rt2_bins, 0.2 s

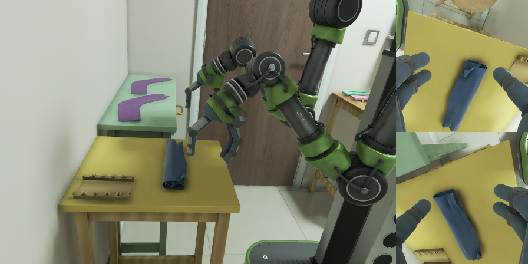R 488 -166 137, 19 -5 -98, -95 25 -20, 75, tips 0 -47 145, 12 46 147, -12 45 146. L 490 143 136, 19 5 -98, 95 24 20, 75, tips 0 47 145, 12 -46 146, -12 -45 147. Base. Camera 580 753 465, -9 -91 -41, -100 6 8

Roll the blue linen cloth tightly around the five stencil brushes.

1 128 128 128 128 128 128 102 128 128 128 128 128 128 128 128 128 128 128 128 128 128 128 102 128 128 128 128 128 128 128 128 128 128 128 128
